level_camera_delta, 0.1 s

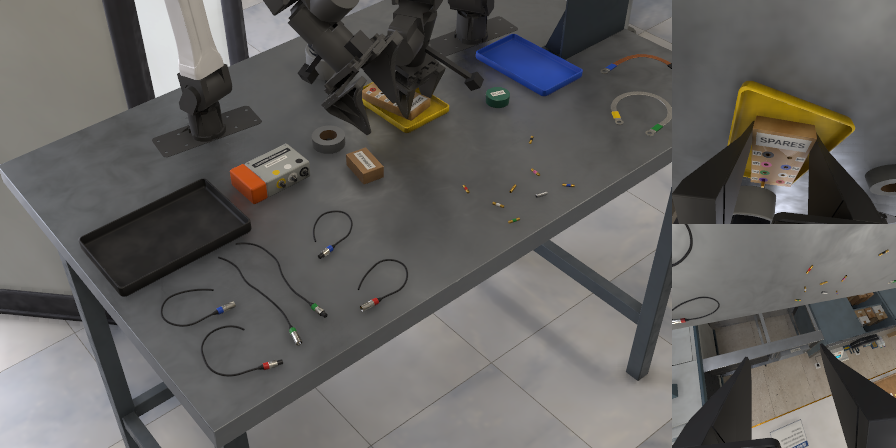R 23 831 1183, 67 67 -32, 55 -16 82, 75. L 102 992 1431, -19 97 18, -67 1 -75, 60. Camera 1012, -3 67 74, 100 5 0

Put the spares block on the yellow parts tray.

R500500500500500500499 L501501501500500500515
